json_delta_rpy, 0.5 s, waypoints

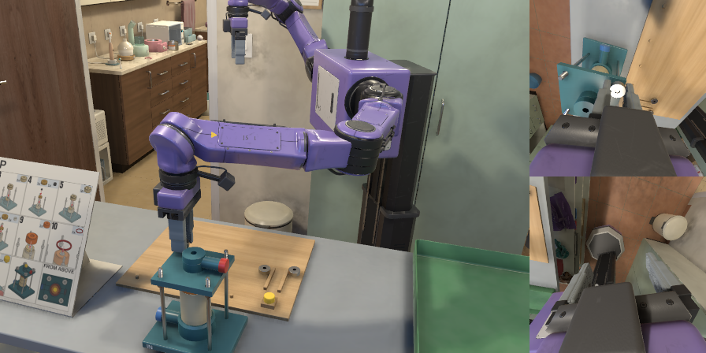R 359 -225 399, 0 0 -100, 0 -100 0, 94. L 558 502 183, 0 0 -100, -38 -93 0, 25. Base. Camera 552 1303 676, -17 -90 -41, -98 18 3

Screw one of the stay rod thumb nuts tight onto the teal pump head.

{"right": {"position": {"x": 0.5, "y": 0.1, "z": 0.2}}, "left": {"position": {"x": 0.5, "y": -0.7, "z": -0.2}, "rotation": {"roll": 0.4, "pitch": -0.1, "yaw": -70.9}, "grip": 0.00}}
